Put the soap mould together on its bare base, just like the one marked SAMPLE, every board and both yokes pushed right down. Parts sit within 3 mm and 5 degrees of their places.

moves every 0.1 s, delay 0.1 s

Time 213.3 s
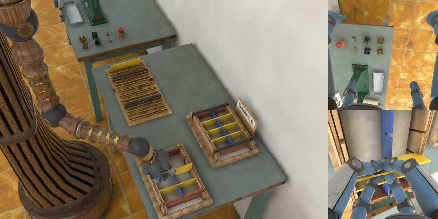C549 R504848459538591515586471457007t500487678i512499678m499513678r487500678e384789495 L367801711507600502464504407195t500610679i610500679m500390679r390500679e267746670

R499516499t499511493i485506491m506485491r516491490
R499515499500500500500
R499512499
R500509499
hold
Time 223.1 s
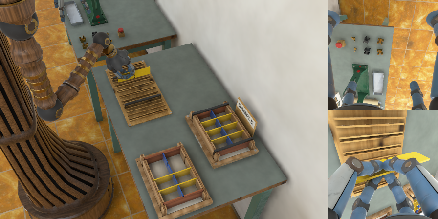C549 R456832601539591516585471457006t500487678i512499678m499513678r486501677e378789503 L367801711508600502464504407195t500610679i610500679m500390679r390500679e267746670

R521500439
R521500440e485496469
R520500440
R520500440m504484491r514495492
R521500440
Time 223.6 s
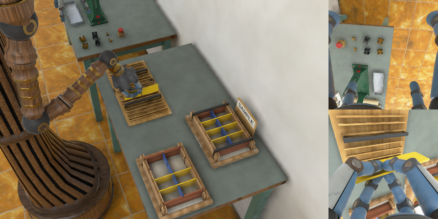C549 R467832568539591516585470457006t500487678i512499677m499513678r486501677e368788485 L367801711507600502464504407195t500610679i610500679m500390679r390500679e267746670

R521499441
R520500440
R520499440e490495485
R520499440e493496488
R520500441i486504492r514494492e495498493
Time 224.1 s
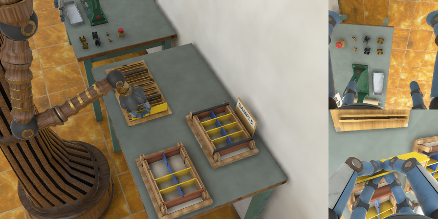C549 R478832535539591516585470457006t500487678i512499677m499513678r486501677e360785476 L367801711508600502464504407195t500610679i610500679m500390679r390500679e267746670

R520500440e497499496
R521500440e500500499
R521500440e504501503
R520501440e508502505
R520503441e512504508
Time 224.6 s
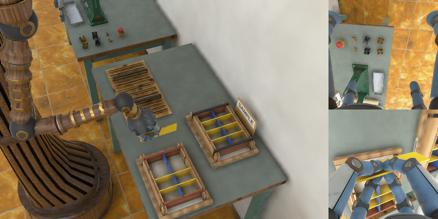C549 R489832501539591516585470457006t500487678i512499678m499513678r486500677e359784474 L367801711508600502464504407195t500610679i610500679m500390679r390500679e267746670

R520506442e516505511
R517511449t499510494i486505491m505485490e517505512
R513515459e516504511
R508516475e509502507
R503514489e503500502
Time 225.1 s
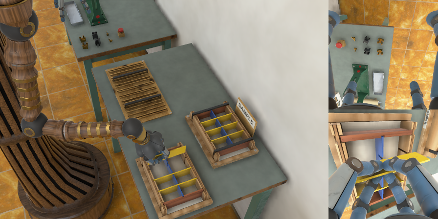C549 R498838474539591516586471457006t500487678i512499677m499513678r486500677e368787480 L368801711507600502464504407195t500610679i610500679m500390679r390500679e267746670

R500508497
hold
hold
Rt499510494r514493491
hold
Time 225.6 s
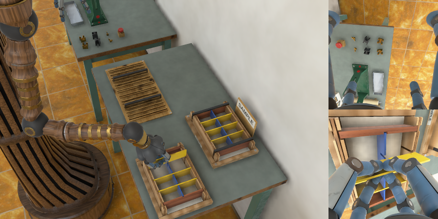C549 R498841473540591515585470457006t500487678i512499677m499513678r486500677e369787481 L367801711507600502464504407195t500610679i610500679m500390679r390500679e267746670

hold
R499500499
R499501499
Rt499511494i486506491m506485491r514493492
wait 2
R500502499
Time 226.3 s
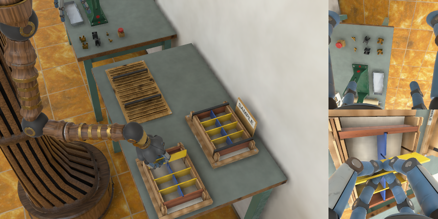C549 R498841473540591515585470457006t500487678i512499677m499513678r486500677e369787481 L367801711507600502464504407195t500610679i610500679m500390679r390500679e267746670

R500504499501501500500
R500505499
R499505499
R499504499
R499504499t499511494r514492491
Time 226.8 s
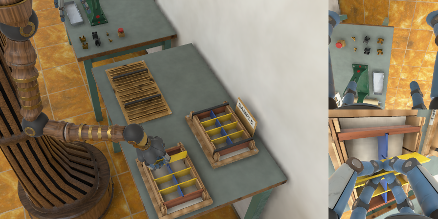C549 R499844473540591515585470456006t500487678i512499677m499513678r487500677e369787481 L367801711507600502464504407195t500610679i610500679m500390679r390500679e267746670

R500505499
R499504499
R499502499
hold
hold
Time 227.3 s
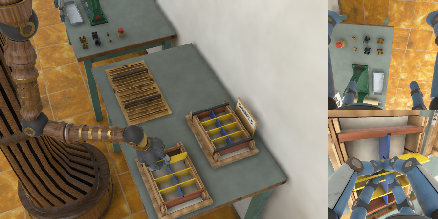C549 R499846473540591515585470456006t500487678i512499677m499513678r487500677e369787481 L367801711507600502464504407195t500610679i610500679m500390679r390500679e267746670

hold
R499503499
R500508499500500501500
R500513499
R499516499t499511494m507485492r514491492
R499516499
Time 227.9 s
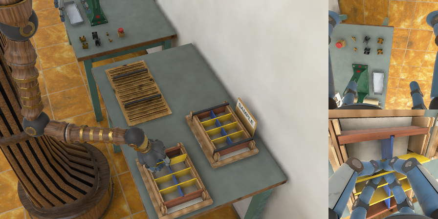C549 R499850473539591515585471456006t500487678i512499677m499513678r487500677e369787482 L367801711507600502464504407195t500610679i610500679m500390679r390500679e267746670

R499516499
R500512499
R499508499
R499504499
Rt499511493i486507491r514491491
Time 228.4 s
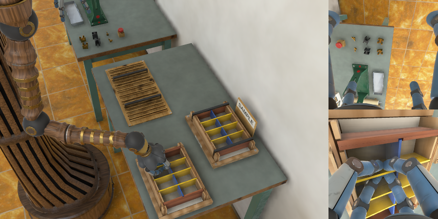C549 R499856473539591515585471456006t500487678i513499677m500513678r487500677e369787482 L367801711507600502464504407195t500610679i610500679m500390679r390500679e267746670

Rt499511493
Rt499511493
Rt499508495i489504494m504489493r510493494
R499502499t500503499i496502498m502496498r504498498
R499500499t500499500i501500500m500501500r499500500
Rt500499500i501500500m500501500r499500500
Rt500498500i502500500m501502500r498499500
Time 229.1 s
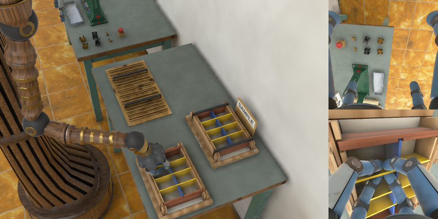C549 R499856474539591515585471456009t500486678i514499678m499514678r485501678e369787482 L367801711507600502464504407195t500610679i610500679m500390679r390500679e267746670

Rt500498500i503501500m501502500r498499500
Rt500495500i506501500m501506500r495499500
Rt500494500i507501500m501507500r493498500
Ri505501501r494499501
R500498499t500496501i504501502
R500491499t500497501i504501501m500503501r496500501
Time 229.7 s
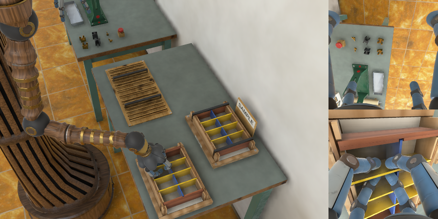C549 R499856473539591515585471456022t500479678i521499678m500521678r479500677e369787482 L367801711507600502464504407195t500610679i610500679m500390679r390500679e267746670

R499482499m500504501
R499472499m500502500e499499496
R499466502t500499500m500501500
R496467516500500501500
R494472532498500501500
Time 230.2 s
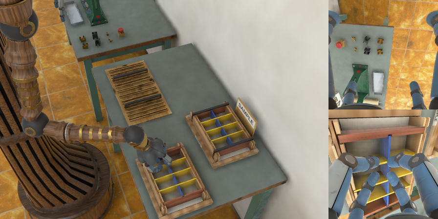C549 R499845474539591515585471456028t500476679i524500679m500524679r475500678e369787481 L367801711507600502464504407195t500610679i610500679m500390679r390500679e267746670

R491482547496500502500
R489490557494501502500
R488495561494501501500e499499496
R487498561495500500500
R488499561499500499500
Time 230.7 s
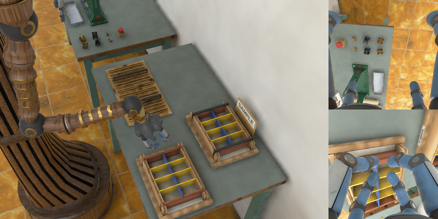C549 R494835500537593507585469457029t500476679i524500679m500524679r475500678e367786479 L367801711507600502465504407195t500610679i610500679m500390679r390500679e267746670

R488499560503499499500
R488499559505498500500
R488500559506498501500
R488500559506499503500
R488500559505499504500e517504519
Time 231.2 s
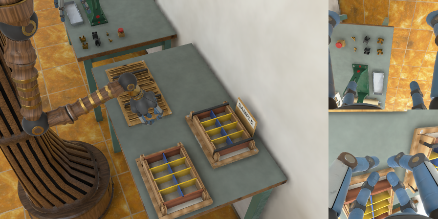C549 R488835535538592510585470458029t500476679i524500679m500524679r475500678e369787483 L367801711507600502464504407195t500610679i610500679m500390679r390500679e267746670

R489501560502498507500e524505529
R489502560499499511500
R489505559496500512500
R490510557494500511500
R491517548494500509500
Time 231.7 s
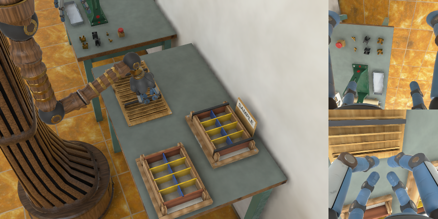C549 R482837569523597511589484458029t500476679i524500679m500524679r475500678e383790502 L367801711507600502464504407195t500610679i610500679m500390679r390500679e267746670

R492522535496499506500
R495521519
R498516506500500501500
R499509499
hold
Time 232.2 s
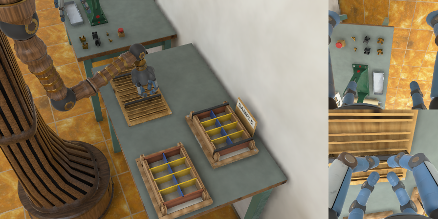C549 R479848586513599504591490459029t500476679i524500679m500524679r475500678e391788516 L367801711507600502464504407195t500610679i610500679m500390679r390500679e267746670

hold
hold
R500505499
R500511498
R499515498
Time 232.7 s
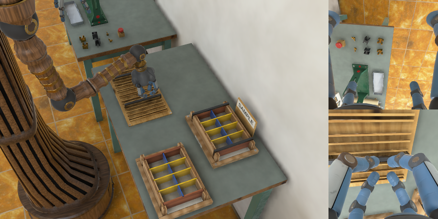C549 R479849586513599505591490459029t500476679i524500679m500524679r475500678e391788516 L367801711507600502464504407195t500610679i610500679m500390679r390500679e267746670

R500517499
R500517499
R499514499t500503500i498500500m500498500r502500500
R499510498t500505500i495500500m500495500r504500500
R499506498t500505500
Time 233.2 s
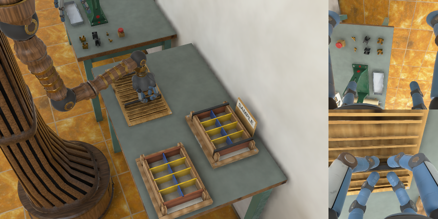C549 R479859586513599504591490459028t500476679i524500679m500524679r475500679e390788516 L367801711507600502464504407195t500610679i610500679m500390679r390500679e267746670

R499503499t500505500i495500500m500495500r504500500
Rt500499500i495500500m501500500r505500500
Rt500503498i497500498m501496498r503500498
Rt500508495i490500494m501489494r510500494
Rt500511495i486500492m501484492r513499492
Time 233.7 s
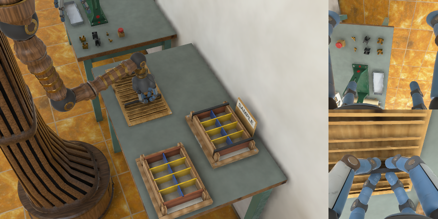C549 R479860586513599505591490459020t500481679i519500679m499520679r480500679e390788516 L367801711507600502464504407195t500610679i610500679m500390679r390500679e267746670

Rt500510495i487501493m501486492
Ri490502494m502487493r511497494
Ri491504495
R499498498
R500497498m504488494r511496495
R500498499
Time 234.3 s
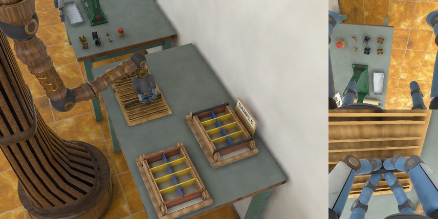C549 R479860586513599505591490459015t500483678i516498677m498517678r482502677e390788515 L367801711507600502464504407195t500610679i610500679m500390679r390500679e267746670

hold
R499499499i492505496r511495494
hold
R499493499
R499483499i491506495m505488493r511494494
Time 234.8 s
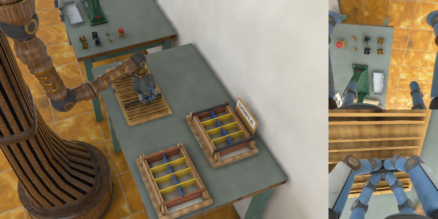C549 R479860586513599505591490459015t500483678i516498677m498517678r482502678e390788515 L367801711507600502464504407195t500610679i610500679m500390679r390500679e267746670

R500468497
R501452495t500509495m505487493r512493493
R503445488t499511494i488507494m505486492r514493492
R507449475t499512493i487507492m505484490r516493490
R511461461t499513493i486507492m505483490r517493490
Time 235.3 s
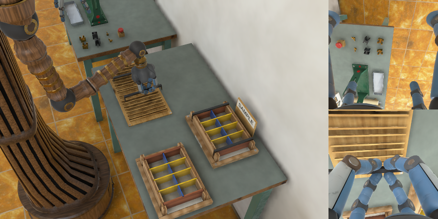C549 R480838583514599505591490459015t500483678i516498677m498517678r482501677e390788515 L367801711507600502464504407195t500610679i610500679m500390679r390500679e267746670

R515475450
R516488444i486508492r516492490
R517495442
R517498442
R517499442
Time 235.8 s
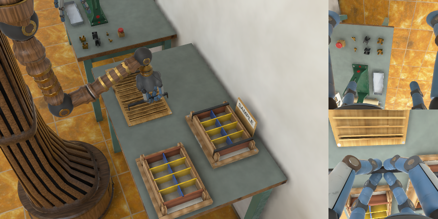C549 R489828554513599505591490460014t500483678i516498677m498517677r482501677e389789509 L367801711507600502464504407195t500610679i610500679m500390679r390500679e267746670

R517499442
R516500442t499513492i487509492m507483490r517491490
R516500442
R517501442
R517503443
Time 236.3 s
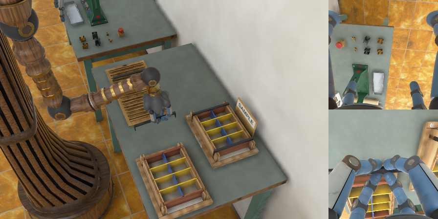C549 R498829522513599505591490460014t500483678i516499677m498517677r482501677e389789505 L367801711508600502464504407195t500610679i610500679m500390679r390500679e267746670

R517506443t499513492i487510492r517490489
R515512449
R511518458
R507520472
R503517486t499513492i487510492m508483490r516489489
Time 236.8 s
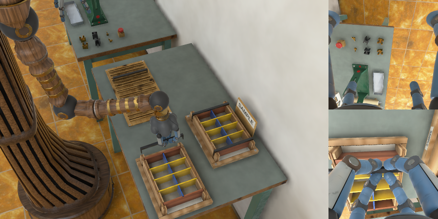C549 R505836495513599505591491459014t500483678i516499677m498517677r482501677e395788505 L368801711507600502464504407195t500610679i610500679m500390679r390500679e267746670

R501511496t499513492
Rt499513492i487511492
R499500500t499513492r517489490
Rt499513492
Rt499513492m509483490
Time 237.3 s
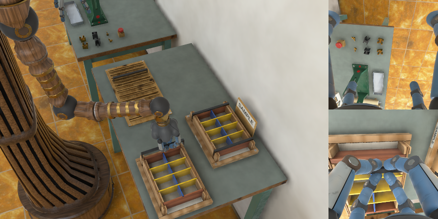C549 R506840493513599505591490459014t500483678i516499677m498517677r482501677e395788505 L367801711507600502464504407195t500610679i610500679m500390679r390500679e267746670

Rt499513493
Rt499513492
R499500499t499513492
Rt498513492
Rt498513492
Rt498513492m510484490
Rt498513492
Rt498513492
R500502499500500501500t498513493m510483490
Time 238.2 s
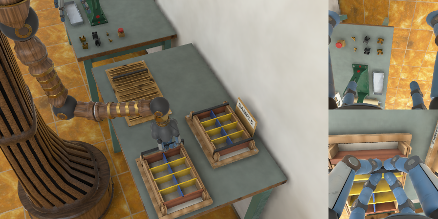C549 R506841493513599505591490459014t500483678i516499677m498517677r482501677e395788504 L367801711507600502464504407195t500610679i610500679m500390679r390500679e267746670

R500504499500500502500t498513493
R500504499500499503500t498513492
R499504499t498513492e506499507
R500505499t498513492
R499506499t498513492
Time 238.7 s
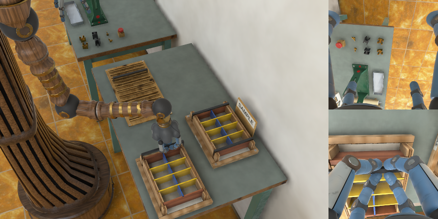C549 R506843493510599505591493460014t500483678i516499677m498517677r482501677e397788506 L368801711507600502464504407195t500610679i610500679m500390679r390500679e267746670

R499507497t498513492m511483490
R499508498t498513492
R499510499t498513492
R499512499t498513492
R499512499t498513492
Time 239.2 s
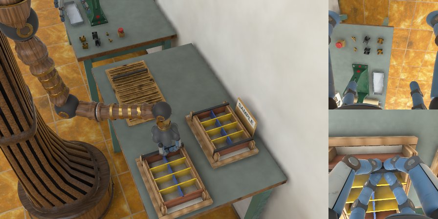C549 R506848493510599505591493460014t500483678i516499677m498517677r482501677e396788506 L367801711507600502464504407195t500610679i610500679m500390679r390500679e267746670

R500510499t498513492
R499505499t498513492r516489490
R499502499t498513492
Rt498513492m511483490
Rt498513493
Rt498510494i490508494m504487493r512496493
Rt499503498i497503498m503496498r504497498
